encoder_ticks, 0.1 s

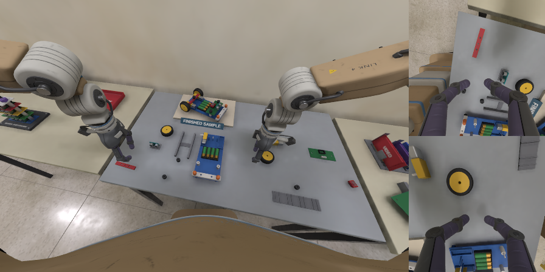R joints 106 23 -125 109 -58 4 12, 360 -205 878, 0 1 -100, -95 32 0, 27, tips 0 -22 146, 0 21 147. L joints 112 39 -117 121 -70 7 -6, 338 268 935, 1 0 -100, 100 7 1, 26, tips 0 22 146, 0 -21 147. Torso joints 516. Base. Head 0 54. Camera 94 1 1375, 58 0 -81, 0 -100 0
3254,2308,631,3293,1387,2091,2187,27,0,-22,146,0,21,147,3326,2488,715,3427,1250,2125,1976,26,0,22,146,0,-21,147,516,0,0,2048,2047,2666

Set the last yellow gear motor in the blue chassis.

3246,2382,613,3230,1385,2106,2012,27,0,-23,146,0,22,146,3327,2488,715,3427,1250,2125,1976,25,0,22,147,0,-21,147,515,0,0,2048,2048,2666
